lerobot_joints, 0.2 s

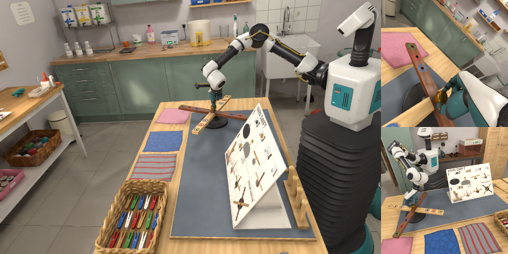R joints -29 134 83 -79 79 -57, 413 -523 120, -1 0 -100, -45 -89 0, 14, tips 14 26 124, 15 67 125, 7 43 68, -10 40 60, -21 40 54. Torso joints 277. Base. Camera 1118 563 770, -38 -77 -51, -86 50 -10
{"j1.pos": -28.9, "j2.pos": 133.5, "j3.pos": 82.6, "j4.pos": -78.5, "j5.pos": 79.0, "j6.pos": -57.3, "grip.pos": 15, "thumb_x.pos": 14.4, "thumb_y.pos": 25.9, "thumb_z.pos": 123.8, "index_x.pos": 15.1, "index_y.pos": 67.1, "index_z.pos": 125.3, "middle_x.pos": 6.6, "middle_y.pos": 43.4, "middle_z.pos": 67.6, "ring_x.pos": -9.8, "ring_y.pos": 39.9, "ring_z.pos": 60.0, "little_x.pos": -21.1, "little_y.pos": 40.0, "little_z.pos": 54.5, "t1.pos": 276.5, "forward.pos": 0.0, "left.pos": 0.0, "turn_left.pos": 0.0}

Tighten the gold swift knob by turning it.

{"j1.pos": -39.2, "j2.pos": 136.9, "j3.pos": 67.3, "j4.pos": -60.9, "j5.pos": 90.1, "j6.pos": -43.6, "grip.pos": 1, "thumb_x.pos": 16.9, "thumb_y.pos": 45.1, "thumb_z.pos": 118.0, "index_x.pos": 18.7, "index_y.pos": 46.7, "index_z.pos": 118.9, "middle_x.pos": 6.6, "middle_y.pos": 43.4, "middle_z.pos": 65.5, "ring_x.pos": -9.9, "ring_y.pos": 40.4, "ring_z.pos": 58.2, "little_x.pos": -20.9, "little_y.pos": 40.0, "little_z.pos": 53.1, "t1.pos": 276.5, "forward.pos": -0.1, "left.pos": 0.0, "turn_left.pos": 0.0}
